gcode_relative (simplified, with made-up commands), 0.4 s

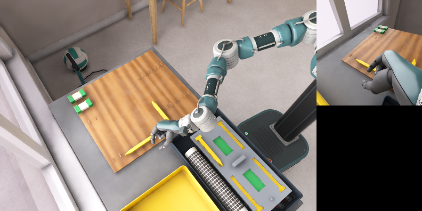R 784 -104 101, 56 24 -79, 40 -92 0, 12, tips 15 28 125, 15 66 125, 6 43 74, -10 40 66, -21 39 59. Base. Camera 919 213 1005, -21 -45 -87, -88 46 -3

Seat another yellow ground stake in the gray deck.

G91 G1 X35.8 Y-49.9 Z-33.9 A0.4 B-0.1 C-12.6 S12.1
